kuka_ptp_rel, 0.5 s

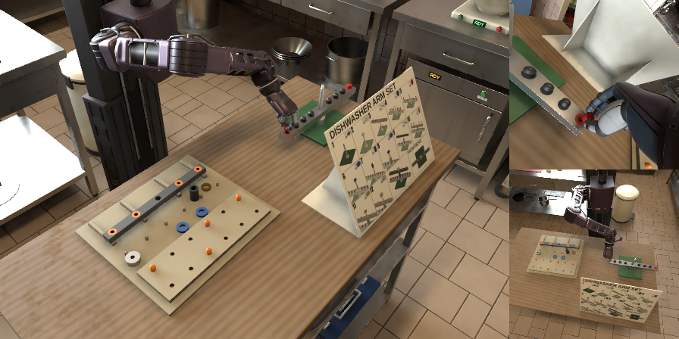R joints 108 11 -118 101 62 -69 108, 531 35 94, 3 0 -100, 99 -13 3, 9, tips 12 28 104, 20 51 106, 6 50 105, -8 35 48, -18 35 43. Torso joints 670. Base. Camera 987 -953 913, -36 64 -68, 86 51 1

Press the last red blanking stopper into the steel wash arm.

PTP_REL {A1 -0.52, A2 -0.74, A3 -0.97, A4 1.46, A5 -4.13, A6 -1.49, A7 3.90}
GRIP(0.0)
